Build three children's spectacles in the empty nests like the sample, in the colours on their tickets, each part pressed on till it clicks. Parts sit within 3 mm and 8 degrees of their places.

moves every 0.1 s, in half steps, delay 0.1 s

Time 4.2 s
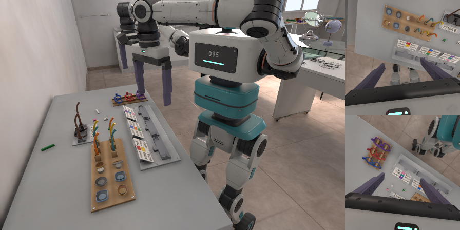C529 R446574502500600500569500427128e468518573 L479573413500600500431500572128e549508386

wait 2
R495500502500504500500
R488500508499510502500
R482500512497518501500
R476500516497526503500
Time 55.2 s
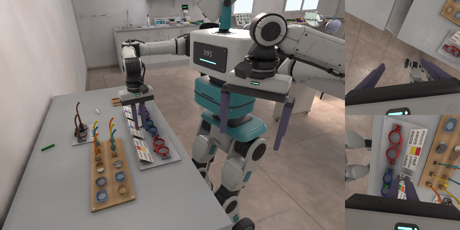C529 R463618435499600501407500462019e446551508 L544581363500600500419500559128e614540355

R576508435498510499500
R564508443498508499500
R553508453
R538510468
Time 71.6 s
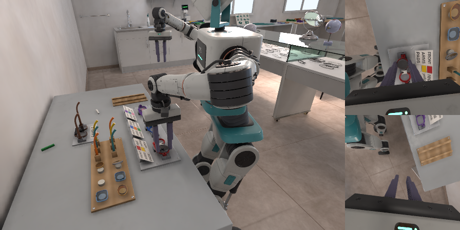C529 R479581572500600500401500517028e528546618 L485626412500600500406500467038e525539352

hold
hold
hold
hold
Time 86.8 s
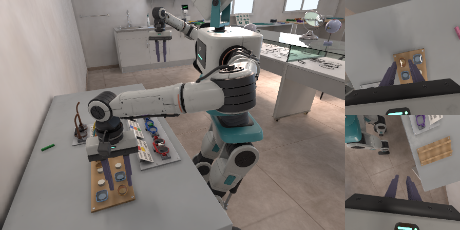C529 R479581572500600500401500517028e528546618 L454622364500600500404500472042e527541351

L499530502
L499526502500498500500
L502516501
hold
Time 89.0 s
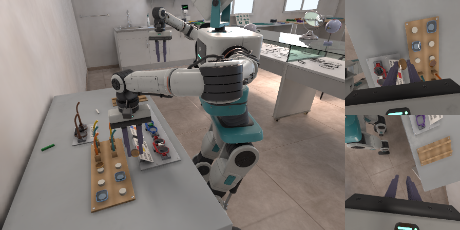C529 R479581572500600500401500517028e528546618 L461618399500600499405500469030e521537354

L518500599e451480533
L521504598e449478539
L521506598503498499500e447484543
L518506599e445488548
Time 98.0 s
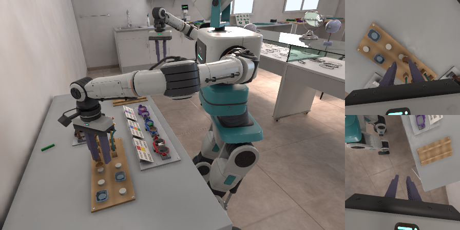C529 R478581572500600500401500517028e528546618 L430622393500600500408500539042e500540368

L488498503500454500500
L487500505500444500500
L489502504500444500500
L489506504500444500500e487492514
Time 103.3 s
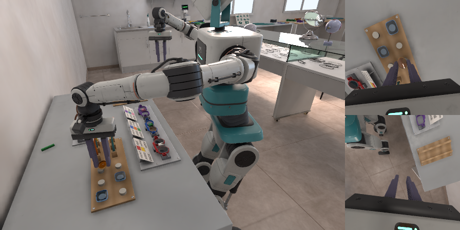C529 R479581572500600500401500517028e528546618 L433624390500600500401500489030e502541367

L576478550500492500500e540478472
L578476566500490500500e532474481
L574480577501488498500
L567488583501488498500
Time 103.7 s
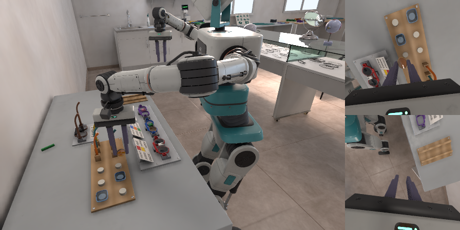C529 R479581572500600500401500517028e528546618 L449619402499600500402499482030e509536361

L562496588501490498500
L556500594501490498500
L547502598501490498500
L539504602501490498500e452484547
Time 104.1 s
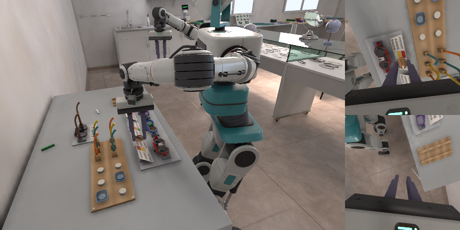C529 R479581572500600500401500517028e528546618 L462618422499600499403499474030e507534363

L532508603503492499500e447482558
L523508603503492499500
L513508606501492498500
L500506602
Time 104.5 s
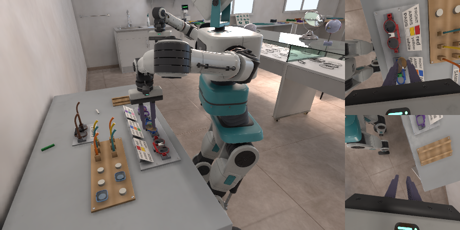C529 R479581572500600500401500517028e528546618 L468620448500600499406500467030e492530381

L492506595502498501500
L488508573
L489510550
L492514529
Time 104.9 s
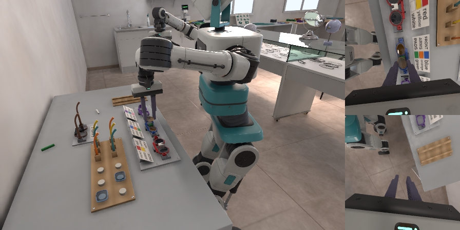C529 R479581572500600500401500517028e528546618 L466621465500600499406500466030e484532396

L494518513
L497512503
hold
hold
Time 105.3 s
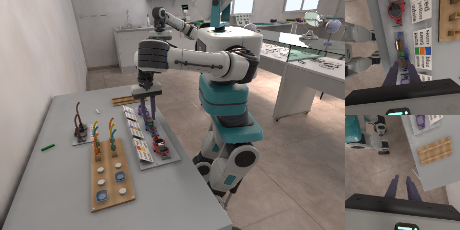C529 R478581572500600500401500517028e528546618 L466624466500600500406500466030e483533397

L501506503500514500500e499498502
L499510502500526500500
L499512502500520500500
L500510500
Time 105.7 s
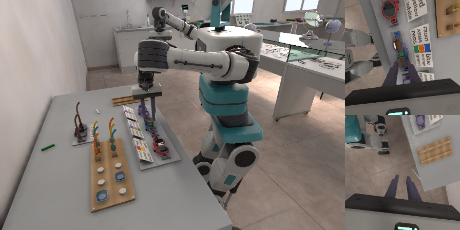C529 R479581572500600500401500517028e528546618 L466625467500600500403500478030e483533398

L500508500
L500506500500500500505
hold
hold
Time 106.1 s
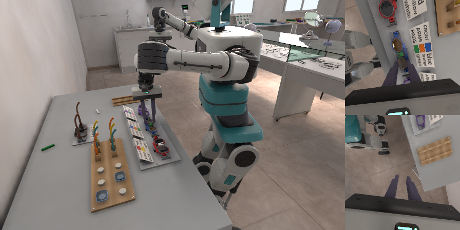C529 R479581572500600500401500517028e528546618 L466627467500600500402500479030e482534398

hold
hold
hold
hold
L500494500
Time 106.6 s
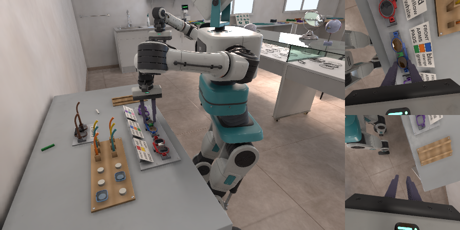C529 R479581572500600500401500517028e528546618 L466627467500600500402500479035e482534398

L500488500500500500482
L500490500
hold
hold
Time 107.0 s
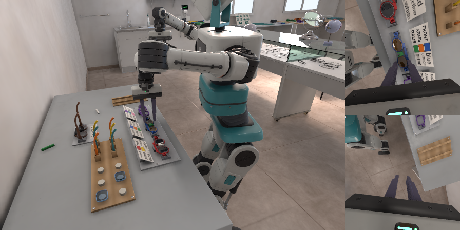C529 R479581572500600500401500517028e528546618 L466625467500600500402500479035e482534398

hold
hold
L500502500
L499506497
L499510497
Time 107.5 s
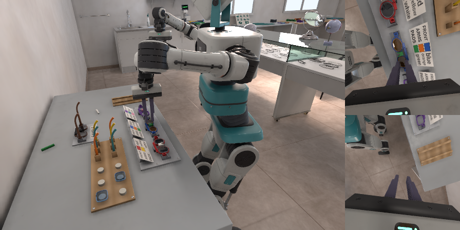C529 R479581572500600500401500517028e528546618 L466625467500600500402500479017e482534398

L499508497
hold
hold
L501512498
L501520498
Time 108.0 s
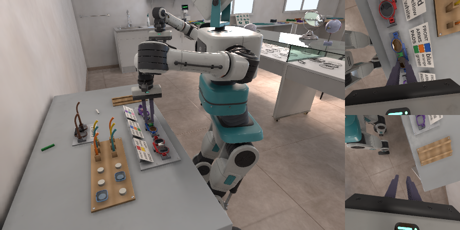C529 R479581572500600500401500517028e528545618 L465627467500600500402500479017e482534398

L501528498
L501534498
L501534498
L501532498
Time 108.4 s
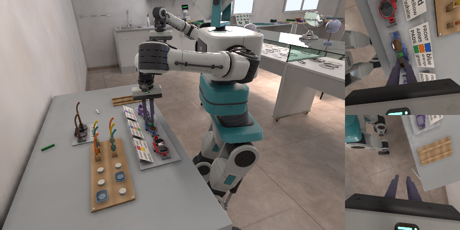C529 R479581572500600500401500517028e528545618 L466627467500600500402500479017e482535398

L501518498
L501504498
L501502498
hold
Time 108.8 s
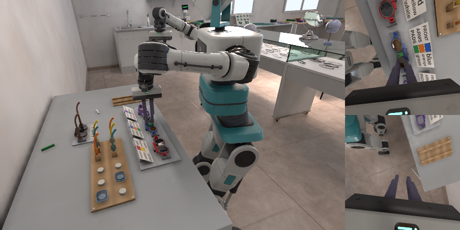C529 R478581572500600500401500517028e528546618 L466627467500600500402500479017e482535398

hold
hold
L499482497
L499466493
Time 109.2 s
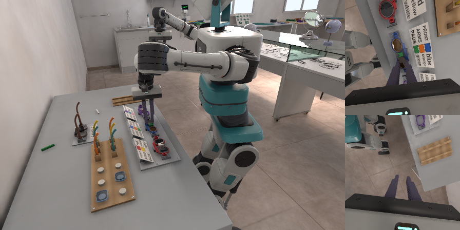C529 R478581572500600500401500517028e528546618 L466626466500600500402500479017e483534397

L496470485
L495482472500500500528
L488488441500498500500e526488450
L481490411
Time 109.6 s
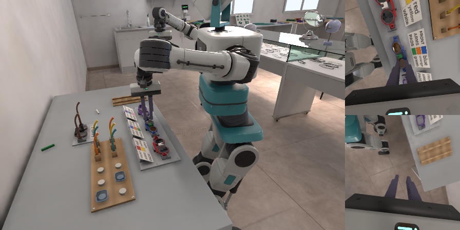C529 R478581572500600500401500517028e528546618 L465621461500600500402500479017e486531390

L481490398
L481490396500498500500
L483492397498496499500
L483496397498496499500
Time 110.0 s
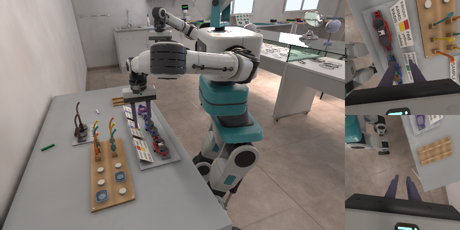C529 R478581572500600500401500517028e528546618 L460618439500600501403500477045e497532373

L483498397e555504443
L484500395498496499500
L484500395
L484502395498496499500
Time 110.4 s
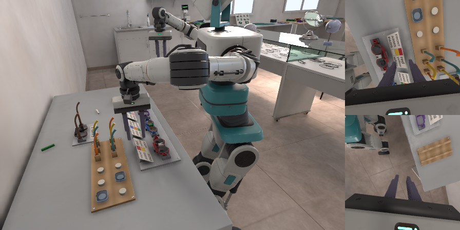C529 R479581572500600500401500517028e528546618 L456618415500600501403500475045e509535361

L483500397500496500500
L482502399500496500500
L481506398497496501500e529508482
L477508397497496501500e521508487
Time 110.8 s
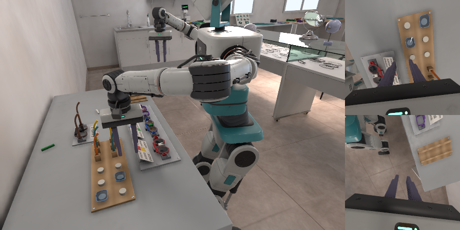C529 R479581572500600500401500517028e528546618 L453618395500600501404501472045e516538356

L474508399498494499500e512510492
L472510403498494499500e501510498
L468510412e494504504
L464508428499498502500
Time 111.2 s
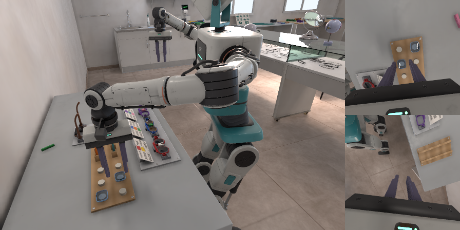C529 R479581572500600500401500517028e528546618 L447620370501600501405501468045e518540355

L464506447499498502500
L467506464
L479502482
hold
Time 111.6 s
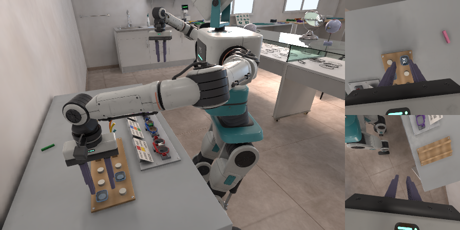C529 R479581572500600500401500517028e528546618 L440622360500600501405501468045e514541357

hold
hold
L501514498
L500528496498502499500
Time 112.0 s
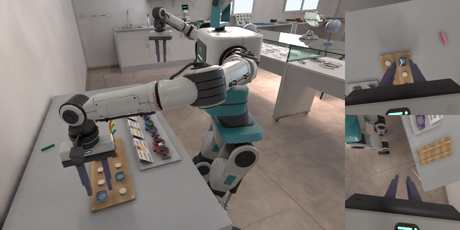C529 R479581572500600500401500517028e528546618 L439622359500600500405500467045e513541358

L500532496
L501526498
L503516499
L500504500
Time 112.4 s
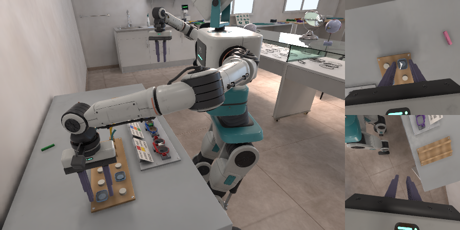C529 R478581572500600500401500517028e528546618 L439628359501600500405500468045e512543358

hold
L500500500500500500488
L500500500
hold
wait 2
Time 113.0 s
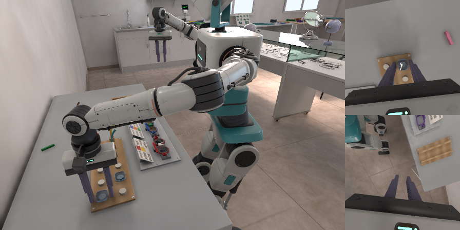C529 R479581572500600500401500517028e528546618 L440628359500600500405500468039e512543358

hold
hold
hold
L501486503
L505474509
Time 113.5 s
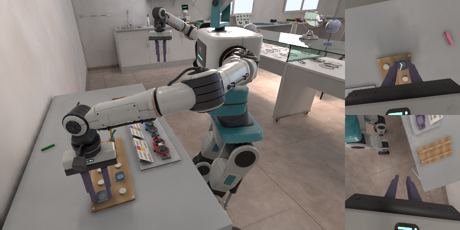C529 R478581572500600500401500517028e528546618 L440627359501600500405500468034e513543358

L514474523
L524482541
L528486566
L532486592502500501500e513482495
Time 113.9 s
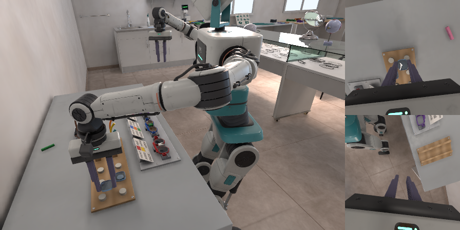C529 R479581572500600500401500517028e528546618 L444623368500600499405500468034e517541356

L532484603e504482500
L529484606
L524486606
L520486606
